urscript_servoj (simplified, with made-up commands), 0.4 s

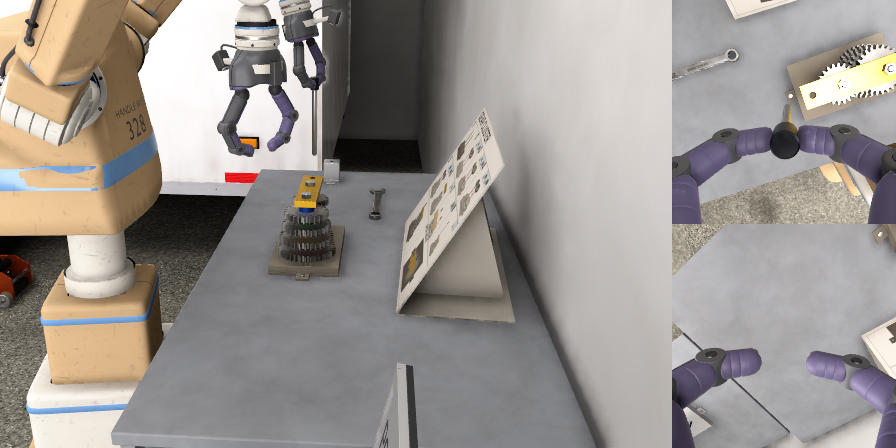R joints 153 33 -118 122 -72 47 133, 302 -247 291, 0 0 -100, 76 65 0, 28, tips 0 -23 130, 0 22 131. L joints 143 25 -115 103 -68 33 -128, 418 184 304, 23 -11 -97, -46 -89 -1, 12, tips 0 15 130, 0 -13 130. Torso joints 485. Base. Camera 296 -1227 562, 11 93 -36, 99 -11 1
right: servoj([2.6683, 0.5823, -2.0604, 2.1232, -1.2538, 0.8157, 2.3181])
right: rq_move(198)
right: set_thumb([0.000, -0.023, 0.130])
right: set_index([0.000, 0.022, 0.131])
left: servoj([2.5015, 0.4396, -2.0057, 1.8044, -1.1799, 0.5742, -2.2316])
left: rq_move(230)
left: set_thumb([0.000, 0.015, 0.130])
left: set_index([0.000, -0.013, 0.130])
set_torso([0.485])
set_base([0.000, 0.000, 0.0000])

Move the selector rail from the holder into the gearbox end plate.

right: servoj([2.6685, 0.5833, -2.0601, 2.1239, -1.2534, 0.8156, 2.3185])
left: servoj([2.4436, 0.3684, -1.9497, 1.8231, -1.1165, 0.5468, -2.2377])
left: rq_move(255)
left: set_thumb([0.000, 0.003, 0.122])
left: set_index([0.000, 0.007, 0.117])
